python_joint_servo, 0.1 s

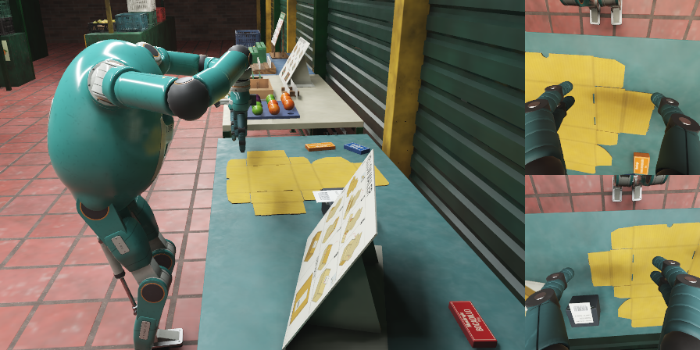R joints 80 72 -50 125 97 -96 -18, 380 -203 993, 0 4 -100, 0 100 4, 111, tips 0 -65 146, 12 64 147, -12 64 147. L joints 63 67 -49 127 82 -88 -20, 372 186 892, 1 -12 -99, 1 99 -12, 111, tips 0 65 146, 12 -63 147, -12 -63 147. Torso joints 463. Base. Camera 348 -1523 1410, 6 92 -37, 100 -7 -1
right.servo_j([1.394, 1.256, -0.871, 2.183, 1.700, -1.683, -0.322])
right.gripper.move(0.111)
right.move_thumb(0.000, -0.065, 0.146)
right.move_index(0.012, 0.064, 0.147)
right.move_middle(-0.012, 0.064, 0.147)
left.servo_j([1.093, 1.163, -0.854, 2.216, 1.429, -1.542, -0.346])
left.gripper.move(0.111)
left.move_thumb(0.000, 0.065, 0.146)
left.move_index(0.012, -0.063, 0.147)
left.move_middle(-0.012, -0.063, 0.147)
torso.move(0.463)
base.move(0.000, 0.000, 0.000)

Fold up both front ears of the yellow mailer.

right.servo_j([1.292, 1.239, -0.903, 2.214, 1.596, -1.580, -0.320])
right.gripper.move(0.096)
right.move_thumb(0.000, -0.058, 0.145)
right.move_index(0.012, 0.054, 0.146)
right.move_middle(-0.012, 0.054, 0.146)
left.servo_j([1.080, 1.156, -0.865, 2.209, 1.407, -1.530, -0.352])
left.gripper.move(0.096)
left.move_thumb(0.000, 0.058, 0.146)
left.move_index(0.012, -0.052, 0.147)
left.move_middle(-0.012, -0.052, 0.147)
